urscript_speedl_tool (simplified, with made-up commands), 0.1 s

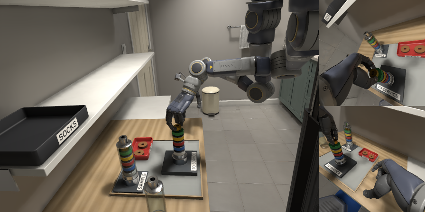R 116 452 994, 2 91 -42, -100 0 -5, 45, tips 15 6 125, 15 87 125, 6 44 74, -10 40 66, -21 39 59. L 30 424 765, 0 100 1, 83 -1 56, 23, tips 16 -28 124, 24 -65 125, 5 -66 125, -10 -40 58, -21 -40 52. Base. Camera 632, -4 40 92, 99 10 0

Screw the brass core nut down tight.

right: speedl(in_tool([0.000, 0.000, 0.000, 0.00, 0.00, 0.00]), a=5)
right: rq_move(138)
right: set_thumb([0.000, 0.000, 0.000])
right: set_index([0.000, 0.000, 0.000])
right: set_middle([0.000, 0.000, 0.000])
right: set_ring([0.000, 0.000, 0.000])
right: set_little([0.000, 0.000, 0.000])
left: speedl(in_tool([-0.003, -0.001, 0.002, 0.03, -0.02, 1.76]), a=5)
left: rq_move(233)
left: set_thumb([-0.006, 0.015, 0.010])
left: set_index([0.004, -0.011, 0.005])
left: set_middle([0.000, 0.000, 0.000])
left: set_ring([0.000, 0.000, 0.000])
left: set_little([0.000, 0.000, 0.000])
set_base([0.000, 0.000, 0.00])
